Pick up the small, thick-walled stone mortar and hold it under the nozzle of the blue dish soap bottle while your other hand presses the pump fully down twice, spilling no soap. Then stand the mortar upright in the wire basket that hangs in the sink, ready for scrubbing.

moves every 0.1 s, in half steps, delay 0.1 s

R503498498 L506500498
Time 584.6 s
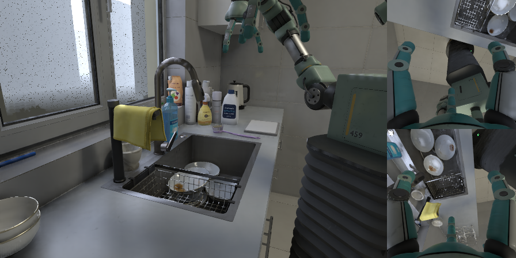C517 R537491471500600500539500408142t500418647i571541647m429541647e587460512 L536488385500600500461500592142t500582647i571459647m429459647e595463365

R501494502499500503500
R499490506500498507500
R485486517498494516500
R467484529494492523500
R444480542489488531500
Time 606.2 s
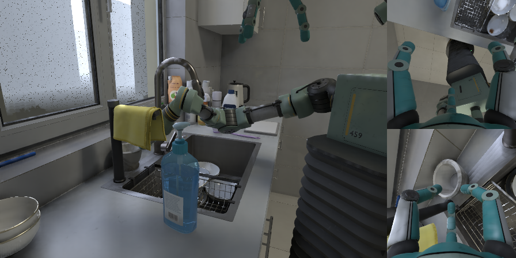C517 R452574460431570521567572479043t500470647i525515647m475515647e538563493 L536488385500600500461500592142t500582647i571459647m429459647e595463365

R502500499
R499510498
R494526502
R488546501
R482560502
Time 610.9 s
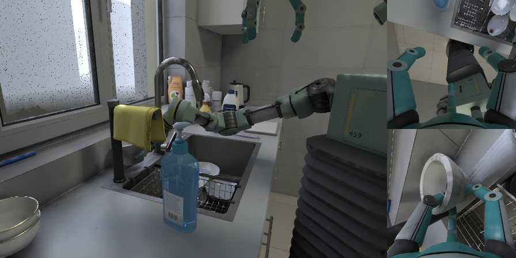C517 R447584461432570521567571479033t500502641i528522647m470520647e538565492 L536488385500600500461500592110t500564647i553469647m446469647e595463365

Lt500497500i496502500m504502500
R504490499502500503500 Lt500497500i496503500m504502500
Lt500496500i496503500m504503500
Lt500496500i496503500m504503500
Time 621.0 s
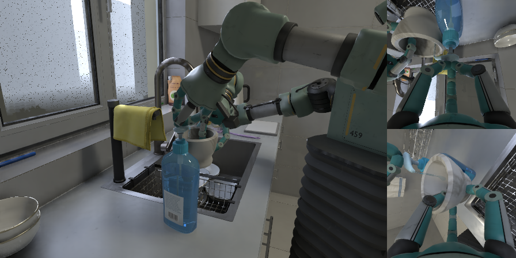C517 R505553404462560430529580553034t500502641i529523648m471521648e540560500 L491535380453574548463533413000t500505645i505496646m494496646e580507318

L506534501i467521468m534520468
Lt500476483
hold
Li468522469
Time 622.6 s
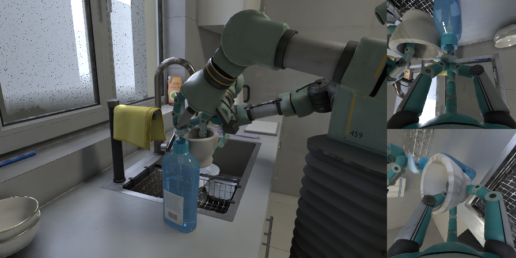C517 R506553404462560430529580552034t500502641i529523648m471521648e540560500 L491536380452573549463533413000t500503644i503494646m494496646e579509317

L507484503
L507468503
L507464503
L507468503
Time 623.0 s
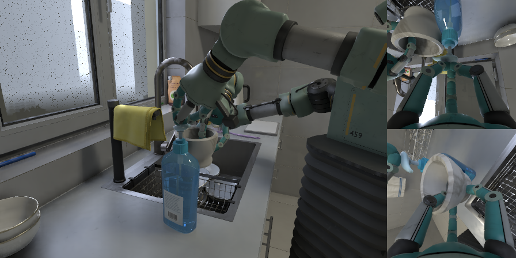C517 R505553404462560430529580552034t500502641i529523648m471521648e540560500 L491533380453574548463533413000t500504644i504495646m494496646e579506319

hold
L506484498i467521468
L506492498
hold
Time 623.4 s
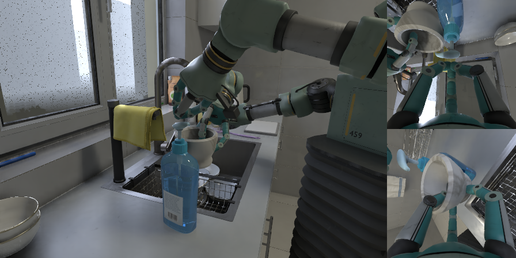C517 R505554404462560430529580553034t500502641i529523648m471521648e540560500 L491529381454574548463533413000t500504645i504495646m494497646e580504320

hold
L504500499
L504506499t500478485i470520472m532518472
L504514499t500484489i476515480m525514480
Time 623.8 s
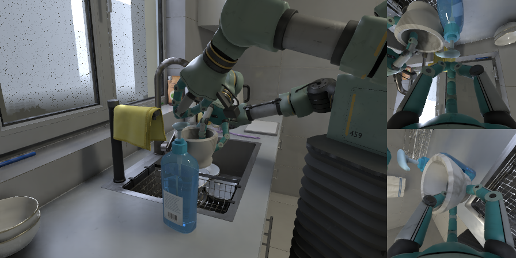C517 R505554404462560430529580553034t500502641i529523648m471521648e540560500 L491530381454574548463533413000t500504645i504495646m494497646e579504320

L504522499t500491494i483511488m518509488
L505526497t500497498i491506495m510504495
L506530498t500501500i497503498m505501498
L506534498t500501500m504502498
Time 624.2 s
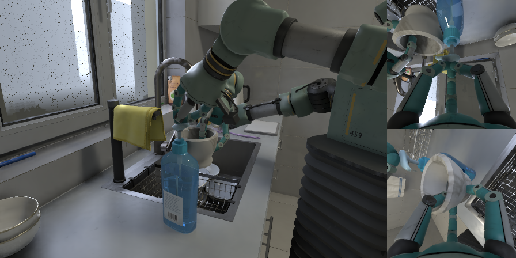C517 R505553404462560430529580553034t500502641i529523648m471521648e540560500 L491533381453574548463533413000t500505645i505495647m493496647e579506319

L504536499t500492494i484510488m516509488
L504534499t500482487i472517475m528516475
L504532499t500478484i468521468m534519468
Lt500479486
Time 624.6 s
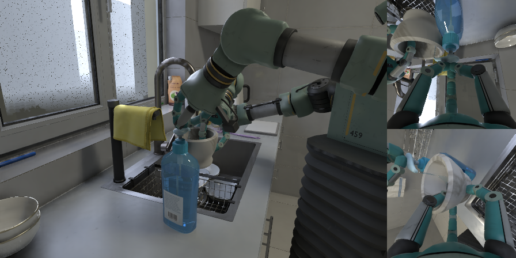C517 R505553404462560430529580553034t500502641i529523648m471521648e540560500 L491536380453573549463533413000t500503642i503494646m493496646e579508318

Li469522469m534519469
Lt500480487
Lm534520469
hold
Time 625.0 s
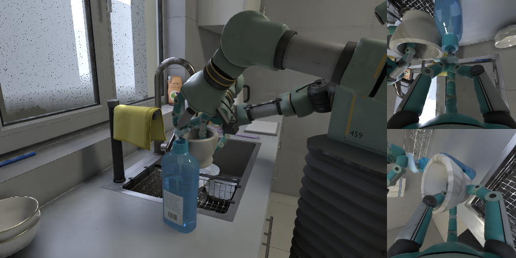C517 R505553404462560430529580553034t500502641i529523648m471521648e540560500 L491536380452573549463533413000t500501642i503492646m493495647e579509317

Lt500480487i469524469m535521468
hold
hold
hold
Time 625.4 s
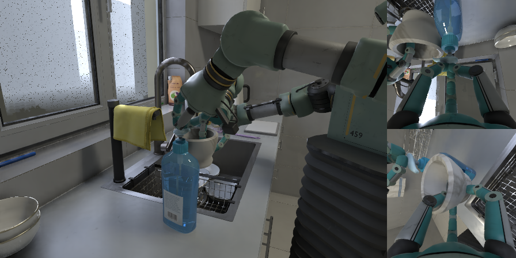C517 R506553404462560430529580553034t500502641i529523648m471521648e540560500 L491536380452573549463533413000t500500642i503492646m493495647e579509317

Li468525468
hold
hold
hold
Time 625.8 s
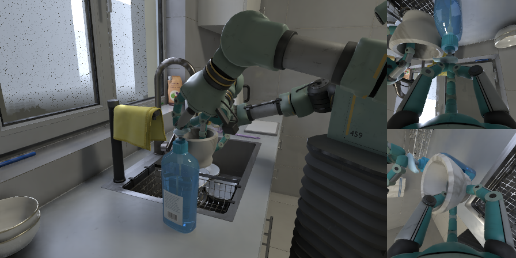C517 R505553404462560430529580553034t500502641i529523648m471521648e540560500 L491536380452573549463533413000t500500642i503492647m493495647e579509317

hold
hold
hold
hold
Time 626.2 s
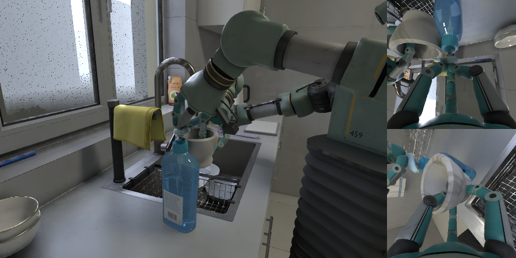C517 R506553404462560430529580552034t500502641i529523648m471521648e540560500 L491536380452573549463533413000t500500642i502492647m493495647e579509317

hold
hold
hold
hold
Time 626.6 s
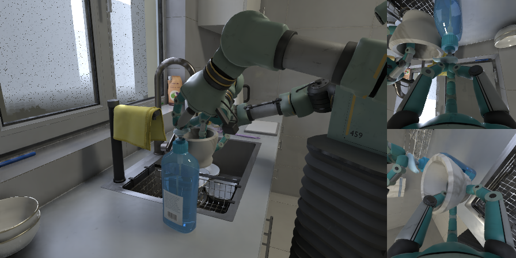C517 R505553404462560430529580552034t500502641i529523648m471521648e540560500 L491536380452573549463533413000t500500642i502492647m493495647e579509317

L506516501
L506512501
L506502501
L506488501
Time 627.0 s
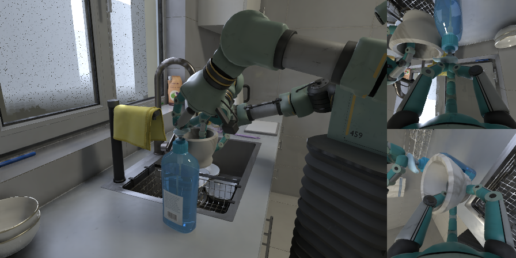C517 R505554404462560430529580552034t500502641i529523648m471521648e540560500 L491536380453574549463533413000t500500642i503492647m493495647e579508318

L506466501
L507444500
R507494503 L512418497t500480485
R510492508 L521398488i468524467
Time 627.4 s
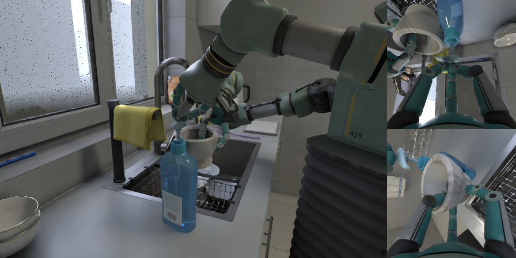C517 R505554404462560430529580553034t500502641i529523648m471521648e540560500 L491530380454574548463533413000t500502644i503493647m493496647e579505319

R517492518 L540400466t500479484
R522494529500502500500 L562418445
R527502540502510499500 L577440425
R525510546502518496500 L585456415
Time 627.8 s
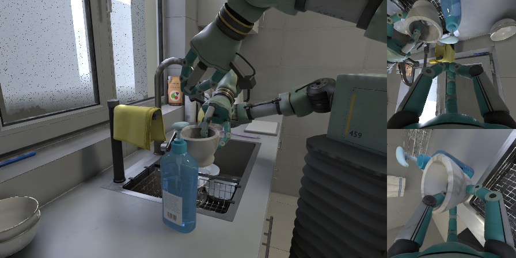C517 R508554408461561431530580552034t500502641i529523648m471521648e542559505 L499514372454574548463533413000t500502643i503493647m493496647e586495314

R514518536506530494500 L587464414t500481487i471522471m533518471
R502526521506538491500e494498492 L587470414t500487491i477518479m526514479e563502425
R492532506506544491500 L581474422t500493495i484513487m519510487
R489534498504546492500 L571480429t500499499i492508494m511505494
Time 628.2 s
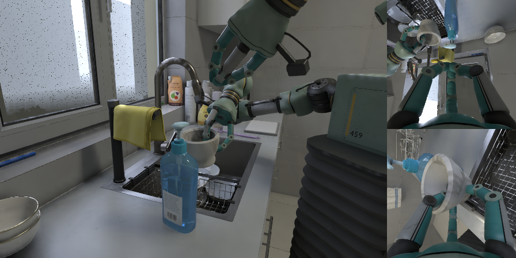C517 R508559413452565442545576548034t500502641i529523648m471521648e542558507 L514508358453574548463533413000t500503644i503494647m493496647e598494300

R489536498504546495500 L554484447t500503500i497504497m505501497
R494536502503546498500 L539488465t500502500i497504497
R498538504502548499500 L524492482
R500540507502548499500
